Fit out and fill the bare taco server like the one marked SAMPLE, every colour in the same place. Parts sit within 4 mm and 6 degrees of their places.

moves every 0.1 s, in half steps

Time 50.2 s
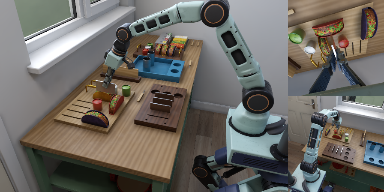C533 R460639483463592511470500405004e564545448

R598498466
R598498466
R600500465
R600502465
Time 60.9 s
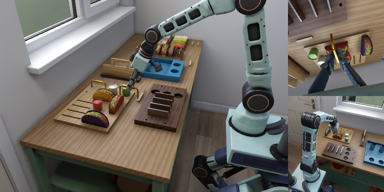C533 R489639474463592511471500404013e587533439

R588512433
R589518432
R587526435499498497500
R582534440
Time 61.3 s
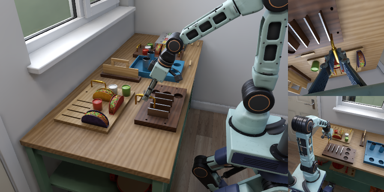C533 R508643460463592511471500404013e604530433

R561542453
R543550466
R523542483
R508530493
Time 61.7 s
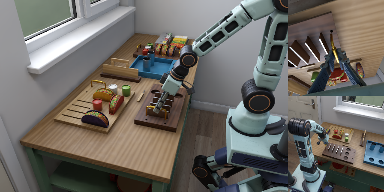C533 R518652453464593511471500404013e608530431

R501516498
hold
hold
hold
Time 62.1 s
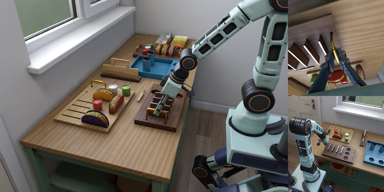C533 R518654452464593511471500404013e606530432

R500500500499500502500
R501500498496500503500
R501504498
R500508500
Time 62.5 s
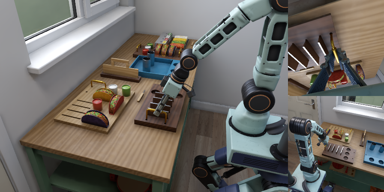C533 R518655452463593509471498404013e606530432

R500510500
R500510500
R500510500
R500512500
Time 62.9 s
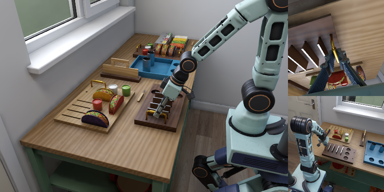C533 R518658452463593509471498404013e604530432

R500512500
R500510500
R502510501
R502508501
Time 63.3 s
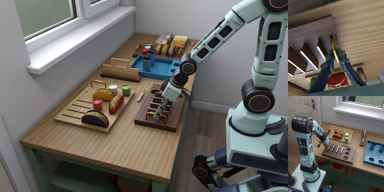C533 R518660452463593509471498404013e602530433

R500506500500500500512
hold
hold
hold
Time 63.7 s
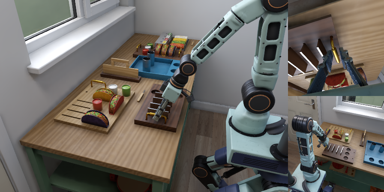C533 R518661452463593509471498404025e601530433

hold
hold
hold
hold
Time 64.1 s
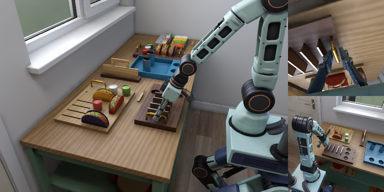C533 R518661452463593509471498404025e601530433

hold
R500488500
R500474500
R496456503
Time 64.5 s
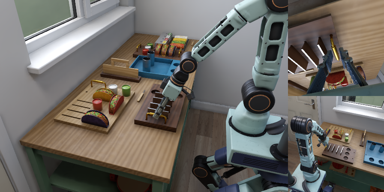C533 R518657452463593509471498404025e604530433

R489444512
R467446532
R447462553500500500506
R429478569
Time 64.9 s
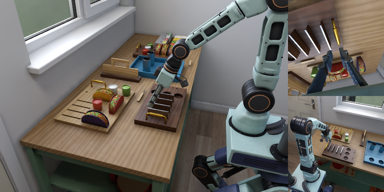C533 R510647461463593509471498404026e605530433

R427486572501502503500
R425492573
R424494575
R424496575504500502500
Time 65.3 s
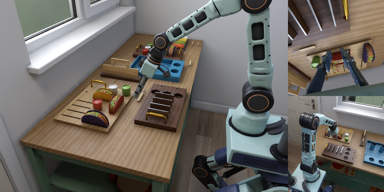C533 R493645477463592509471498404031e589533439

R425496573503500504500
R427498572
R425498573503502504500
R425496573
